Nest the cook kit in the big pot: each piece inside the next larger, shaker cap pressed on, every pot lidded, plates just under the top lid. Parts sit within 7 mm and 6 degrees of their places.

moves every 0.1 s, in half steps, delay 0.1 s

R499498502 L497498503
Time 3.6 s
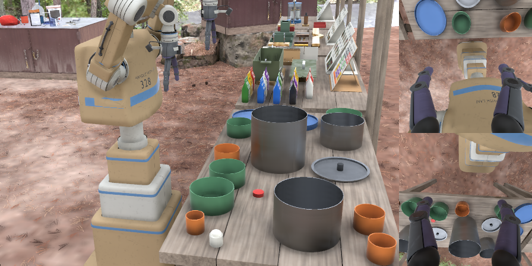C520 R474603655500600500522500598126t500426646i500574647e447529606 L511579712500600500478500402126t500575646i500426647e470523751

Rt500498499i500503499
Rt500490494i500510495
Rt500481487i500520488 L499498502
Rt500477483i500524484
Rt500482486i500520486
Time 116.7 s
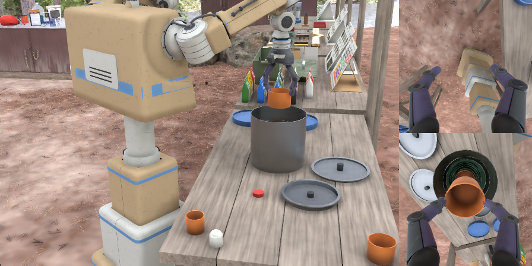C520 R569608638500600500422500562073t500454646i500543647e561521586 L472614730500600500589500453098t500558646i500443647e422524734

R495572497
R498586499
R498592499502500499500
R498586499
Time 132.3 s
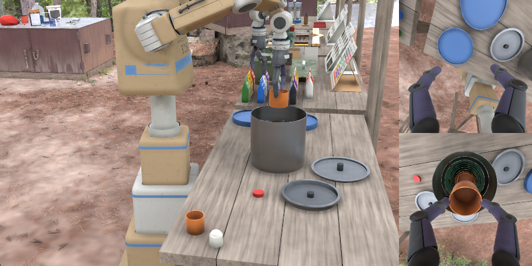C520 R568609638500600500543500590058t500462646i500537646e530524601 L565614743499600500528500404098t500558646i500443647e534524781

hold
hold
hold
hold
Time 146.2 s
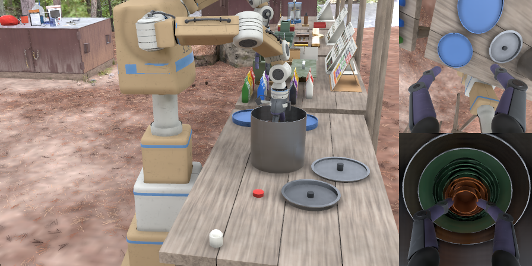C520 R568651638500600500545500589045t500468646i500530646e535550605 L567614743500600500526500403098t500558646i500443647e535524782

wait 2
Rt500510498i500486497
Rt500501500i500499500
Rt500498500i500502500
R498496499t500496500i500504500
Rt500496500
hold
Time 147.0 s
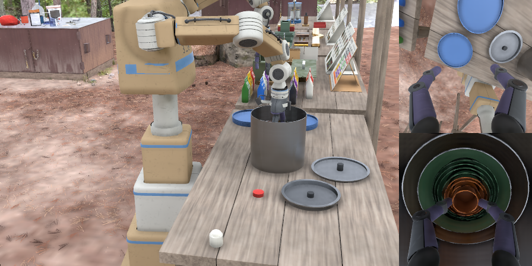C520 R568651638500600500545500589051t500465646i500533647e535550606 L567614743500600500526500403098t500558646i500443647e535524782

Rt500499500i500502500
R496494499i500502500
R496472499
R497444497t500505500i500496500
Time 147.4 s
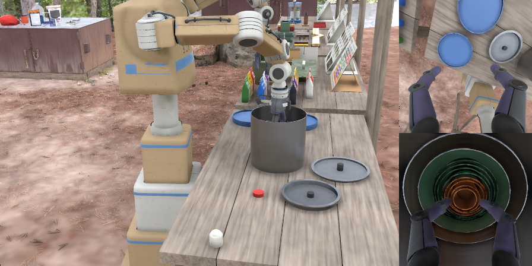C520 R568650638500600500545500589055t500463646i500535647e536550606 L567614743499600500526500403098t500558646i500443647e535524782

R497418497t500507499i500490498
R497400497t500504500i500496500
R494396493t500508499i500488498e487432489
R489406482t500499501i500502501e483436484
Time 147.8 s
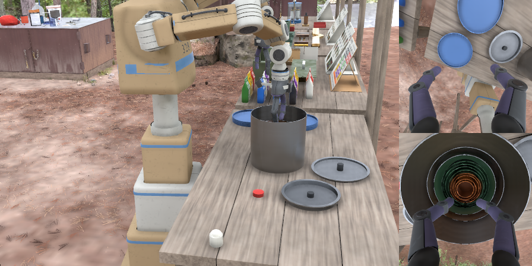C520 R568629637501600500545500589042t500470646i500528646e533536601 L567614743499600500526500403098t500558646i500443647e535524782

R481430460i500503501
R472452435
R463476415
R457492402
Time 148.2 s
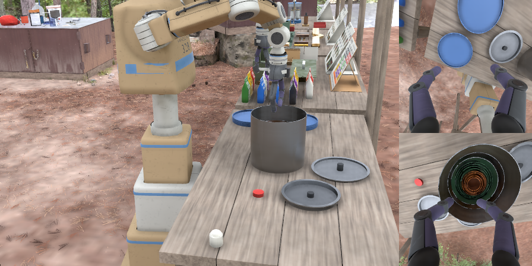C520 R564619628501600500545500589045t500468646i500531647e530529593 L567614743499600500526500403098t500558646i500443647e535524782

R456500398
R456504400e456498421
R458518406e456506429
R460538411e462522436
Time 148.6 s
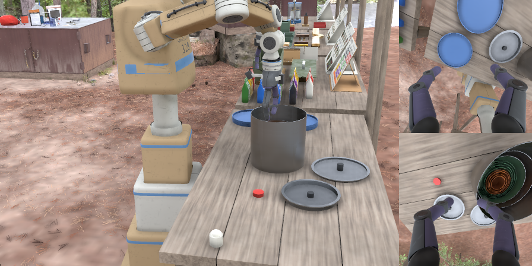C520 R556620606500600500545500589046t500468646i500531647e521527574 L567614742499600500526500403098t500558646i500443647e535524782

R467562422e474540449
R472578435e479558454
R474584443e484568463
R475586445e480568464
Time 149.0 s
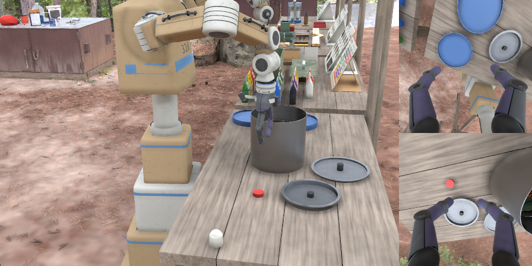C520 R548637589499600500545500589046t500468646i500531647e512539559 L567614742500600500526500403098t500558646i500443647e535524782

R475584447e480566470
R476578450499502498500e479560477
R481560462e483548484
R486540473e489534490
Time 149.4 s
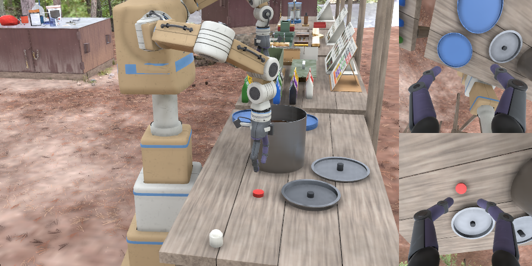C520 R544654578500600500546500589046t500468646i500531647e507552553 L567614742500600500526500403098t500558646i500443647e535524782

R492520488e495516497
R498504499e505506503
Re505504503
hold
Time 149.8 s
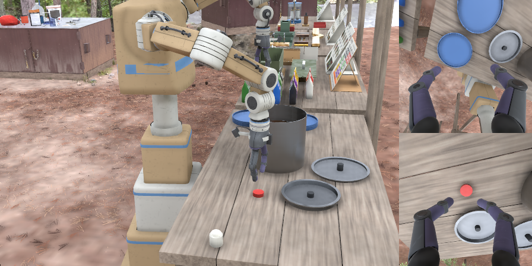C520 R543657576500600500546500589046t500468646i500531647e506554553 L567614742500600500526500403098t500558646i500443647e535524782

hold
hold
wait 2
R499496504
hold
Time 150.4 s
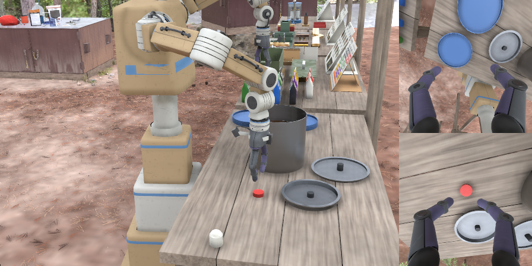C520 R543657576500600500546500589046t500468646i500531647e506554553 L567614742500600500526500403098t500558646i500443647e535524782

hold
hold
R497522503
R497546503
R496558501
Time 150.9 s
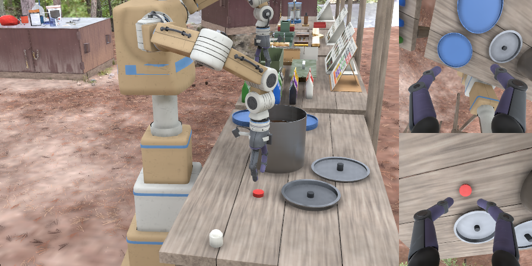C520 R543658577500600500546500589046t500468646i500531647e507555553 L567614742500600500526500403098t500558646i500443647e535524782

R498558501
R498548501
R498534501t500507500i500494500
R499516502t500504499i500496499
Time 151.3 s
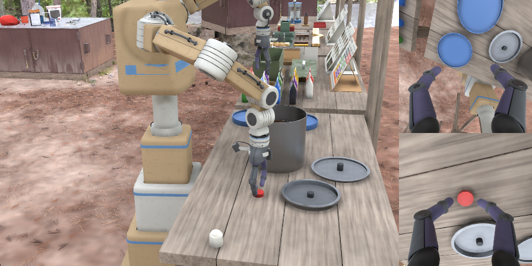C520 R543671577499600500546500589046t500468646i500531647e509563556 L567614742500600500526500403098t500558646i500443647e535524782

Rt500512497i500483496
Rt500506500i500495500
Rt500501501i500501501
Rt500508498i500488497
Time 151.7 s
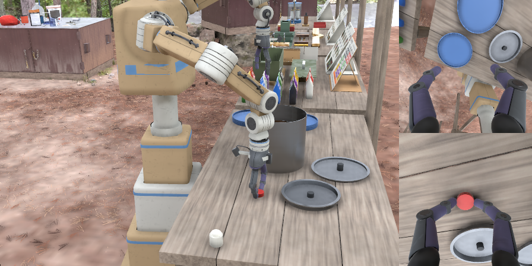C520 R543673577500600500546500589032t500475646i500525646e510564557 L567614742500600500526500403098t500558646i500443647e535524782

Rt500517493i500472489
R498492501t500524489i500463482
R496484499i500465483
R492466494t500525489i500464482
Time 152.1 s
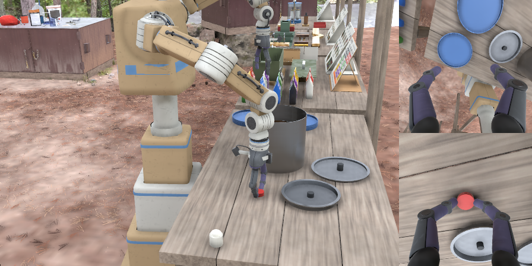C520 R543672577500600500546500589029t500477645i500523646e509563556 L567614742500600500526500403098t500558646i500443647e535524782

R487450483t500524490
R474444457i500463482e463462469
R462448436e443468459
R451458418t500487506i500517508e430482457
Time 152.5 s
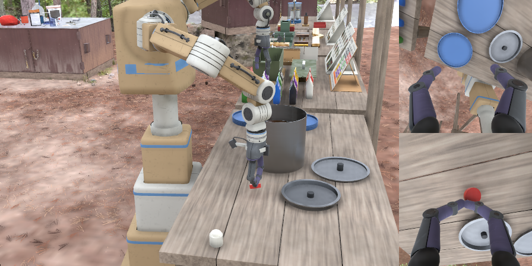C520 R540662570500600500546500589000t500492640i500503638e504558551 L567613742499600500526500403098t500558646i500443647e535524782

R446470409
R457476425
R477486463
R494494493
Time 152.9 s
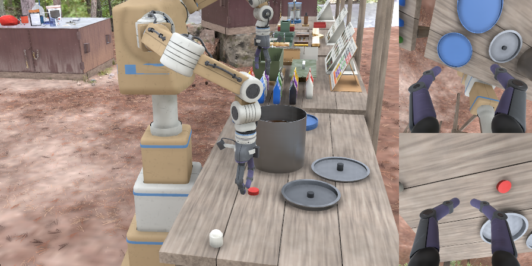C520 R530657553500600501546499589023t500479646i500519646e487555542 L567613742500600500526500403098t500558646i500443647e535524782

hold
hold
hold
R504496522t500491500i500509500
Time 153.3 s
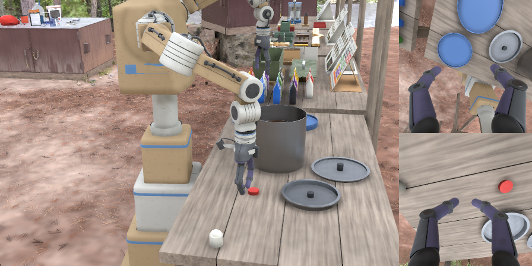C520 R530657553500600500546500589024t500479646i500520646e487555542 L567614742499600500526500403098t500558646i500443647e535524782

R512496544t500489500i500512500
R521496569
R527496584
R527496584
